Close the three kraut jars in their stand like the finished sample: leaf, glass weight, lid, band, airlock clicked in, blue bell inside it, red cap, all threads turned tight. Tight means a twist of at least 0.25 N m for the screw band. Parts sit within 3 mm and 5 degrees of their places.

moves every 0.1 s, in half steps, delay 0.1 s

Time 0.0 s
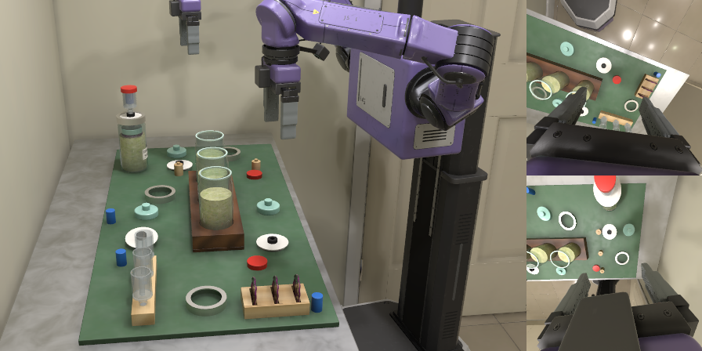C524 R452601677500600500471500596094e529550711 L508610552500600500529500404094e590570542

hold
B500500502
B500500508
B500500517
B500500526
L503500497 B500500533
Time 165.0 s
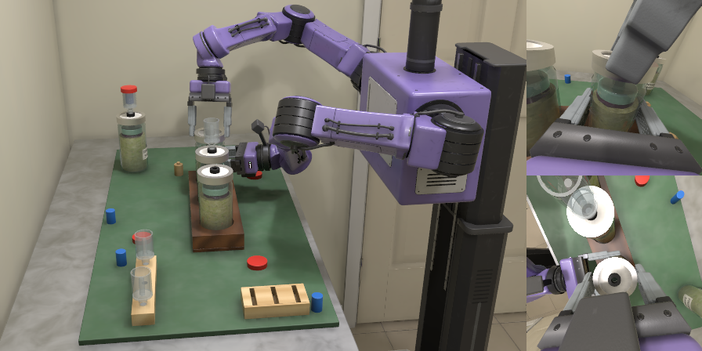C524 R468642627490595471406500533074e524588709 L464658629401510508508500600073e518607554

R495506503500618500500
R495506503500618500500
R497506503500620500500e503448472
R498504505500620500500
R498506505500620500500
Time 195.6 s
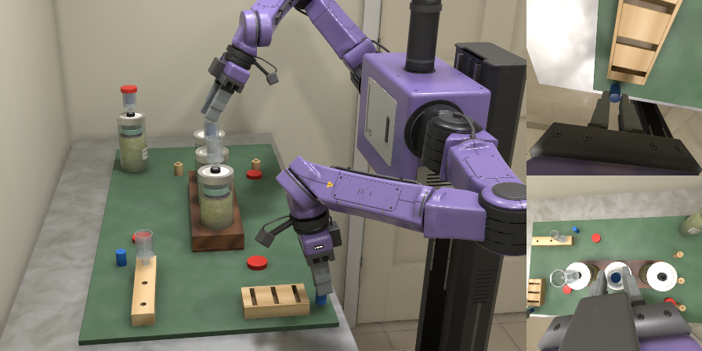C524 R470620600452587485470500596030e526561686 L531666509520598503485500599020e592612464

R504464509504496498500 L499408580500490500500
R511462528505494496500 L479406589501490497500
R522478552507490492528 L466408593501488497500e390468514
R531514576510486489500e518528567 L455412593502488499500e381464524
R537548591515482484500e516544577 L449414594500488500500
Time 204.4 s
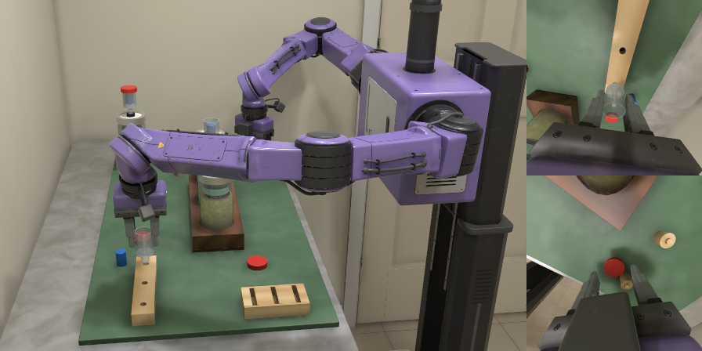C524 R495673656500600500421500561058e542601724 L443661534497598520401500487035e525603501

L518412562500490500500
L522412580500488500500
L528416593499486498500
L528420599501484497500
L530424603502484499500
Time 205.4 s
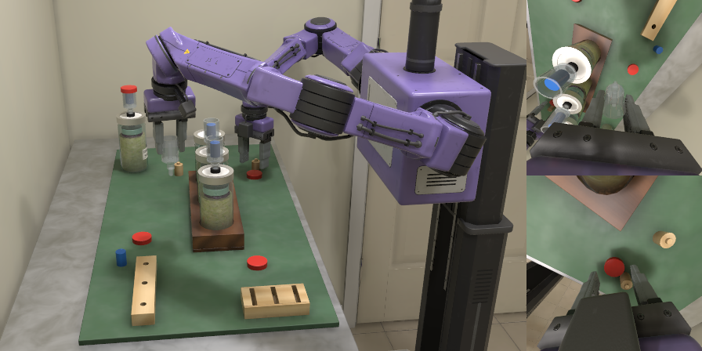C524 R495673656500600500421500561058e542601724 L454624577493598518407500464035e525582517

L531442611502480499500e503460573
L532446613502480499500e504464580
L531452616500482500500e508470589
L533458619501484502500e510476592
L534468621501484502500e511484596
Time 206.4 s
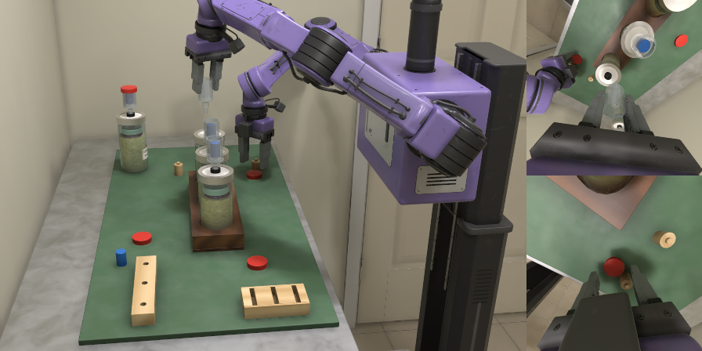C524 R495673656500600500421500561058e542601724 L468614626488598517419500441035e528575554

L502536510e495510498
L500520500e497506497
hold
hold
hold
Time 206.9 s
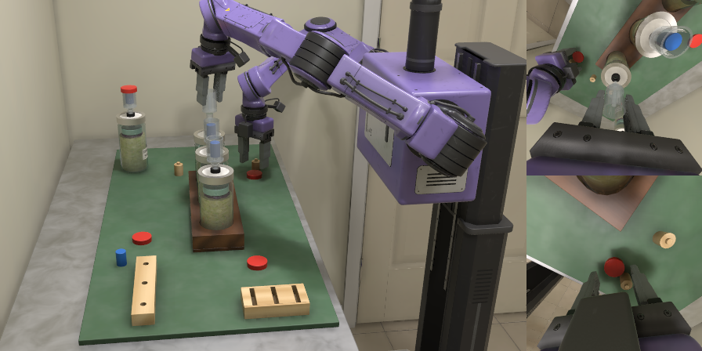C524 R495673656500600500421500561058e542601724 L468621629488598516420500439035e527577554

L500500500
hold
L500502500
L500510500
L498520501
L497526499
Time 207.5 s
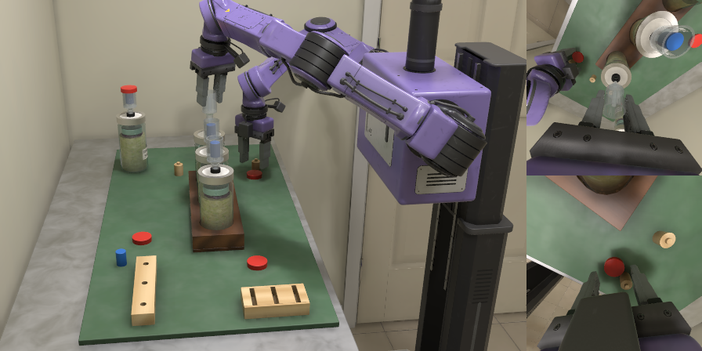C524 R495673656500600500421500561058e542601724 L468622629488598516420500440035e526577554

L497524499
L499522498
L500518500
hold
L500504500
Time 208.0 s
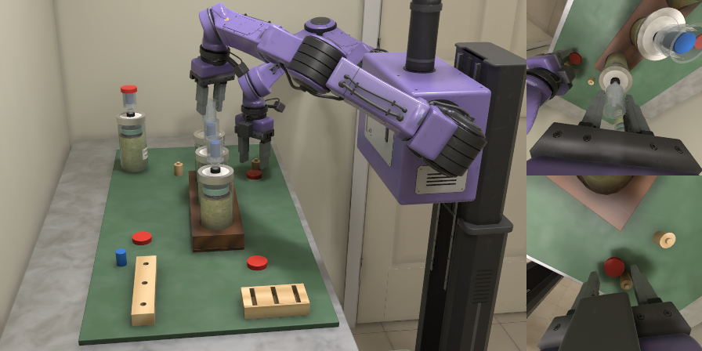C524 R495673656500600500421500561058e542601724 L468627629488598516420500440035e526578553

hold
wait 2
L500504500
L500512500
L500518500
L498520501
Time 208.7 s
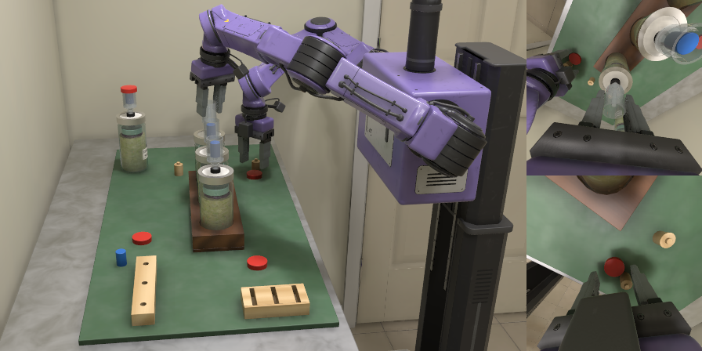C524 R495673656500600500421500561058e542601724 L468629629488598516420500440035e525579553

L498520501
L498526501
L496532502500500500500
L497538503
hold
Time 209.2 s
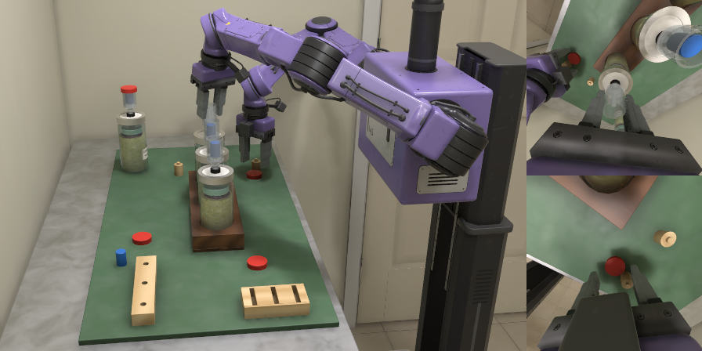C524 R496672656500600500421500561058e542600724 L468629629486598518421500439035e525579552

hold
L496528502
L496518502
L498510501
L498502501
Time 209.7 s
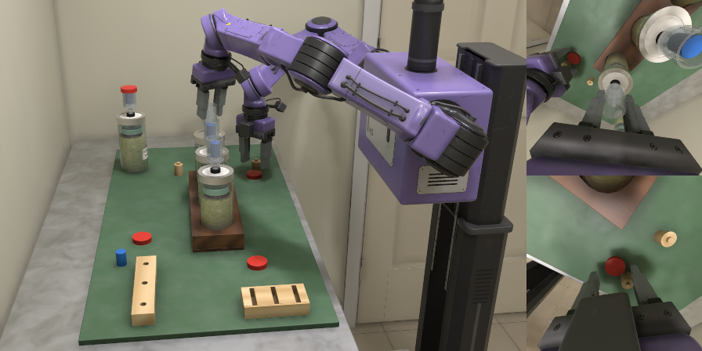C524 R495673656500600500421500561058e542601724 L468629629487598517421500439035e525579552

L500498500
L500496500
hold
hold
L500496500500500500517
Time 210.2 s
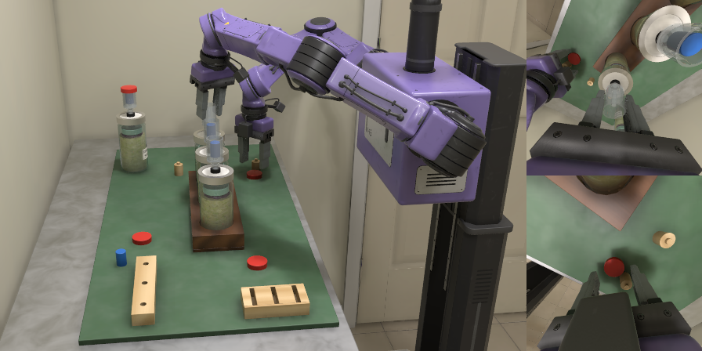C524 R495673656500600500421500561058e542601724 L468629629487598517420500439035e525578553

hold
hold
hold
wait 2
L502498499
L502482499
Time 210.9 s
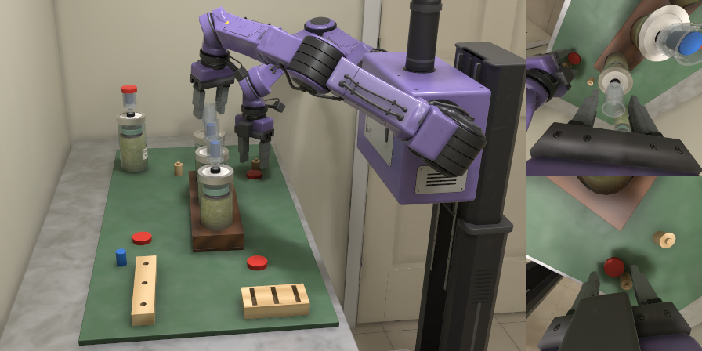C524 R495673656500600500421500561058e542601724 L468629629487598517420500439052e526578553

L502466499
L505450497e507490506
L516448497e508484498
L536458488497500499500e511472475
L559478475e512460450
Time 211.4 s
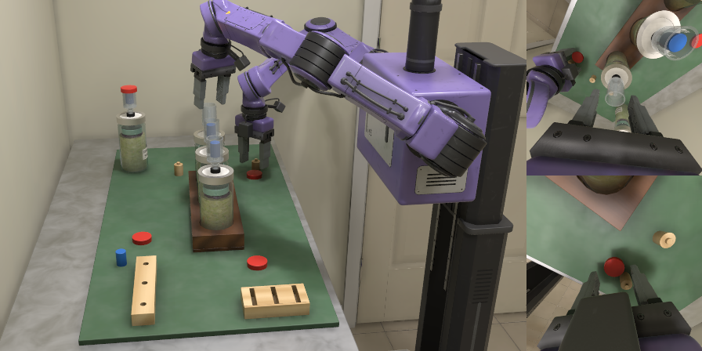C524 R495673656500600500421500561058e542601724 L469620629487598517420500439052e527575552

L575502452497500497500e513456419
L582520429496500495506e516462400
L578536411496500495500e516470391
L570546404495500494500e519482392
L561554399495500494500e519492399
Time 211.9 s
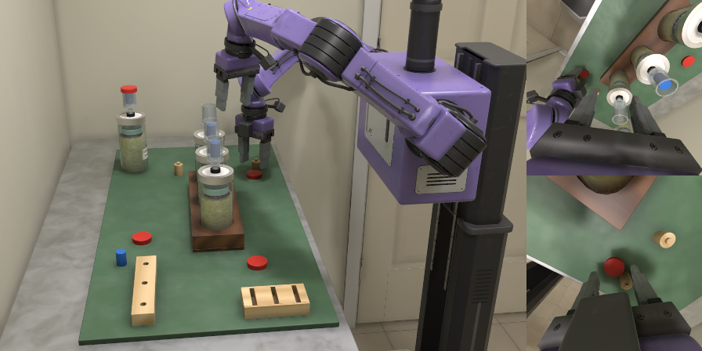C524 R495673656500600499421500561058e542601724 L486622615489598514420499439058e531567531

L556558397493500494500e520502405
L550562398493500494500
L544564396493500494500
L540566396492500493500e522520415
L537568395492500493500e523526417
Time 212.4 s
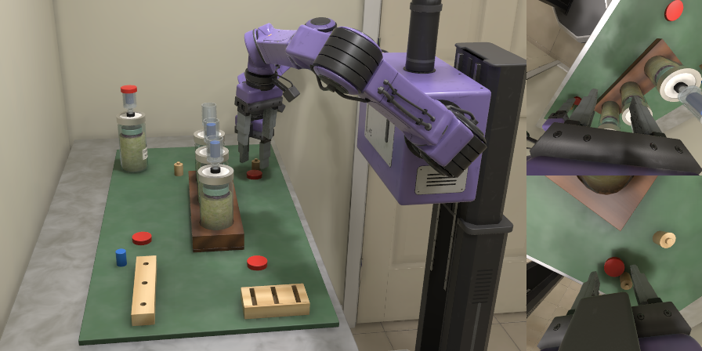C524 R495673656500600499421500561058e542601724 L498636592492599510421500439058e537568509

L533570395492500493500e524532418
L528572394493500494500e528534423
L522574395493500494500e531538424
L518574395493500494500e533542429
L511574396493500494500e533546434
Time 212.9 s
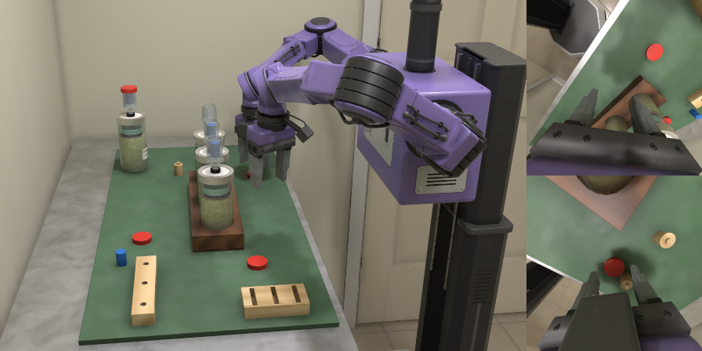C524 R495673656500600500421500561058e542601724 L505652569496600505421500439058e543576491

L501576398494500496500e531550439
L488578402494500496500e525552449
L474576411
L463560434497500497500
L458540458497500497500
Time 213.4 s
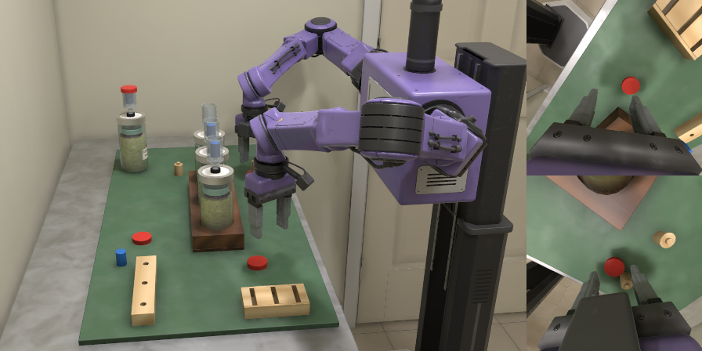C524 R495673656500600500421500561058e542601724 L503669547499600502420501439058e549588480

L471520480
hold
hold
hold
hold
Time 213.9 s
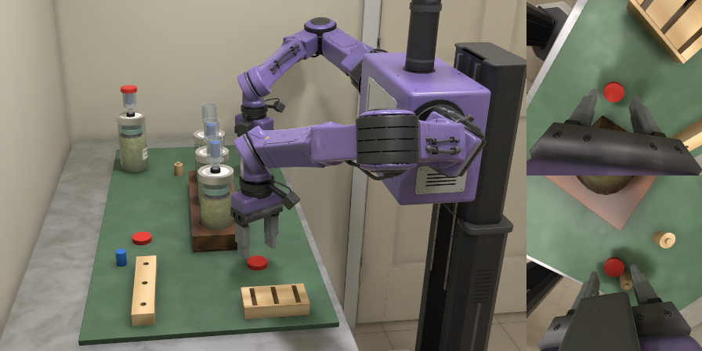C524 R495673656500600500421500561058e542601724 L498673543501600500420501439058e547589481

L499506503
L499516503
L501530502
L501540502
L500538500e489520501
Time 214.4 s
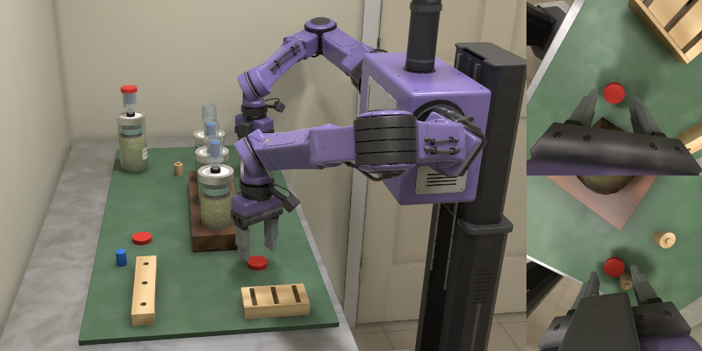C524 R495673656500600500421500561058e542601724 L498677543501600500420501439058e545590482

L500528500
L500514500
hold
hold
L500500500500500500478
